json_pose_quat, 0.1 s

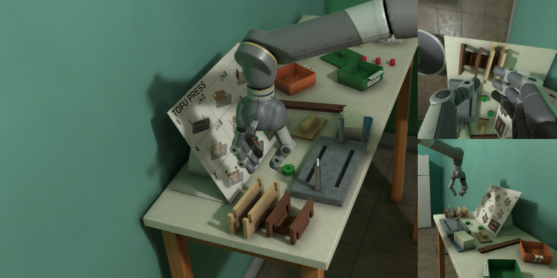R 764 239 190, 4 1 -100, 98 20 4, 25, tips 0 -28 176, 30 21 178, 0 21 178, -30 21 178. Base. Camera 172 1197 1015, 51 -66 -55, -83 -54 -12
{"arm": {"position": [0.764, 0.239, 0.190], "rotation": [0.012, 0.634, 0.773, 0.016], "gripper": 0.025, "thumb": [0.000, -0.028, 0.176], "index": [0.030, 0.021, 0.178], "middle": [0.000, 0.021, 0.178], "ring": [-0.030, 0.021, 0.178]}, "base": [0.000, 0.000, 0.000]}

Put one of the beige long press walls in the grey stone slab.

{"arm": {"position": [0.768, 0.241, 0.152], "rotation": [0.017, 0.692, 0.721, 0.017], "gripper": 0.021, "thumb": [0.000, -0.024, 0.176], "index": [0.030, 0.020, 0.178], "middle": [0.000, 0.020, 0.178], "ring": [-0.030, 0.020, 0.178]}}
